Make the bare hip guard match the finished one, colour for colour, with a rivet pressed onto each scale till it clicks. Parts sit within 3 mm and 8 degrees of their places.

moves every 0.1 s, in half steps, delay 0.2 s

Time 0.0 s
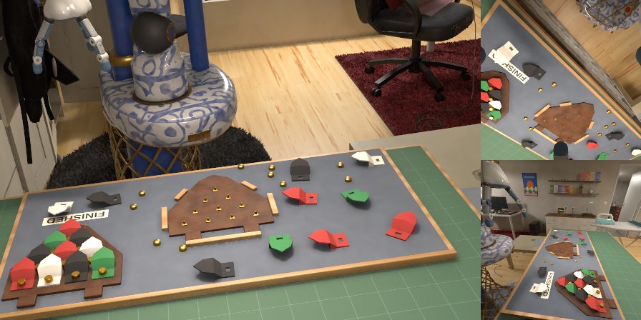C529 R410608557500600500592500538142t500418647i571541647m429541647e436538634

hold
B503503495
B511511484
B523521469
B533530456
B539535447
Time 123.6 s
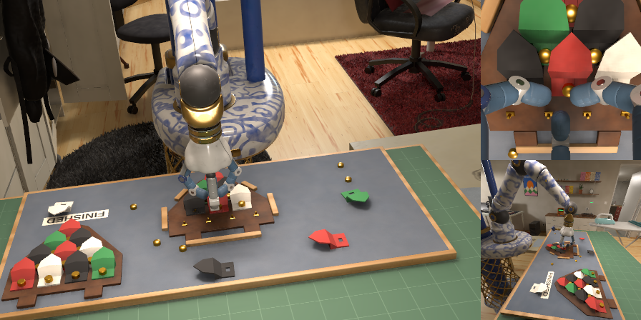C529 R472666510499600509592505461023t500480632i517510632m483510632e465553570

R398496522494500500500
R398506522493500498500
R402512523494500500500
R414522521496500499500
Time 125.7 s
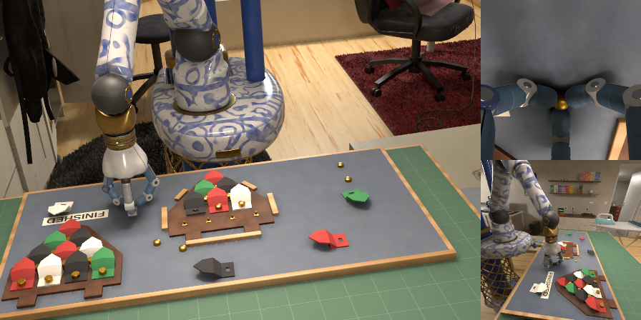C529 R434676519500600500592500461009t500488631i511506631m489506632e449554572

R500490500t500512491i483490485m518490485
R502478499
R511460496t500511492i483491486m517490486
R525450492502500499500
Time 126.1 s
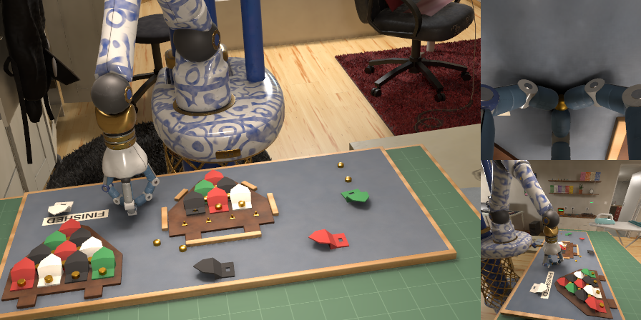C529 R434674519500600500592500461008t500488631i511506631m489506631e449553574

R555454481506500500500
R583468471509500501500i484491486m516491486
R598486466511500501500i485491487m516491487
R598498466511500501500t500510492
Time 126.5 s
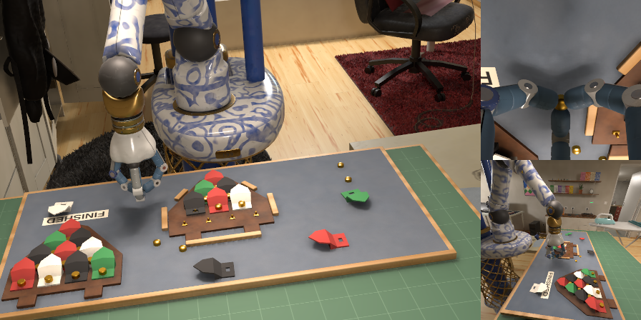C529 R444665515499600503592502461008t500488631i511506631m489506632e455550575

R587506470508500499500t500510493
R574512477506500500500
R548516486
R525518492502500499500i485492488m515492488
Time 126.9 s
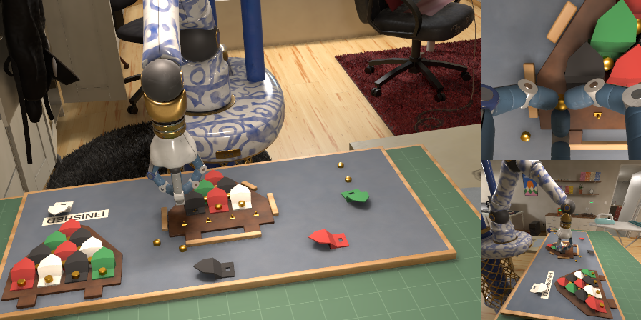C529 R463666510499600510592505461008t500488631i511506631m489506632e462554569

R507512496
hold
hold
hold
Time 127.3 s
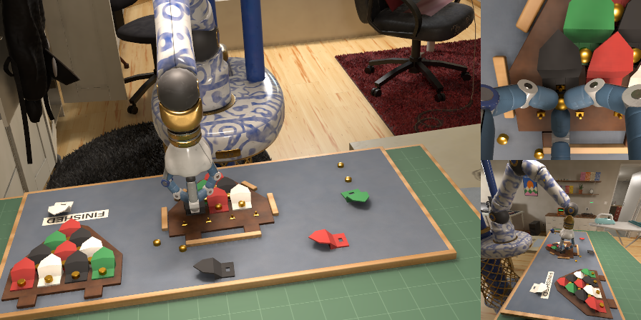C529 R466668508499599511592505461008t500488631i511506631m489506632e463556566

R499508503
R498514505
R498516505i486492488
R498512501t500509493
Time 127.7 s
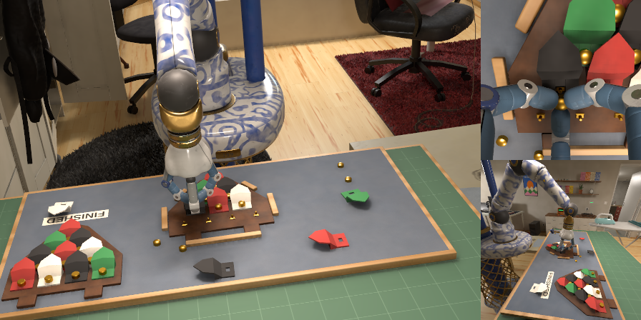C529 R466670509499599511592505461008t500488631i511506631m489506632e463556566

R500510500
R500508500
R500508500
R500508500
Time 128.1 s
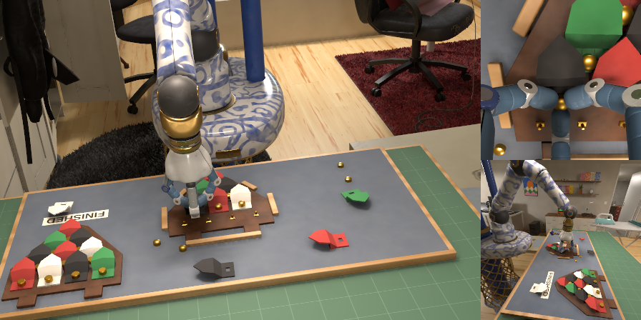C529 R465672509499599511592505461008t500488631i511506631m489506632e463557565

hold
hold
hold
hold
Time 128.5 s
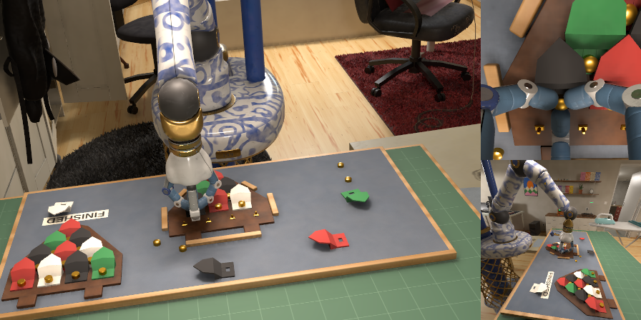C529 R466673509499599510592505461008t500488631i511506631m489506632e463558564

R500500500t500505496i492496494m508495494
R499498498t500501500i499500500m501500500
R501496496t500499500i501500500m499500500
R501494496t500498500i502501500m498501500
R501490497496498499500t500497500m498501500
R500486500494498500500t500496500i503502500m497502500
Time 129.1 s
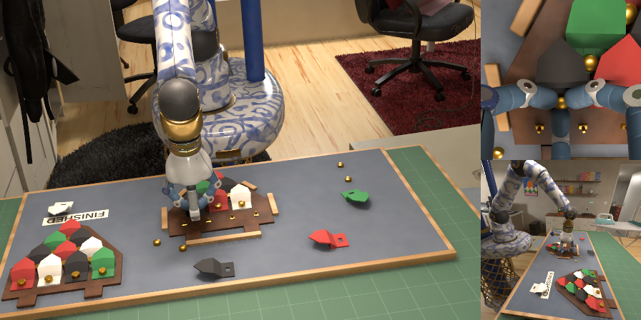C529 R465673509499599510592505461010t500488632i512506632m488507632e463558564

R499486504487500500500
R500492506485502499500t500498501i502502501m498501501
R501494504489500498500m499501501
Rt500499501i501501501
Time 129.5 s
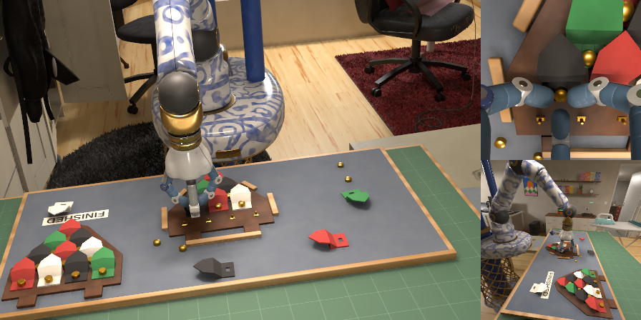C529 R466670509499600504592502461017t500483632i514508632m485508632e463554569

hold
hold
Rt500503500i498499500m502499500
R500502500t500505500i496497500m504498500
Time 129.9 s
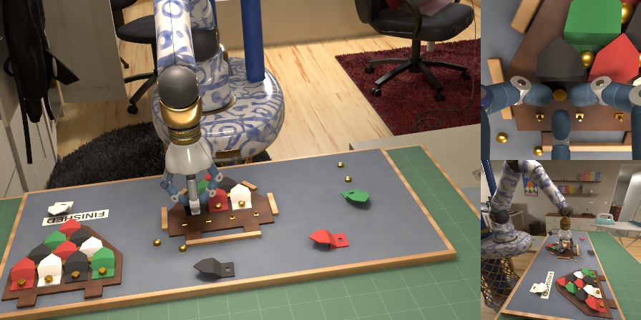C529 R466670509500600500592500461019t500483633i515509633m485509633e463554570

Rt500505500i496497500
R500502500t500505500i496497500m504497500
R500508500t500504500i495498500m504497500
R498516501t500504500i495498500m504497500
R500520500t500505500i495498500m505498500
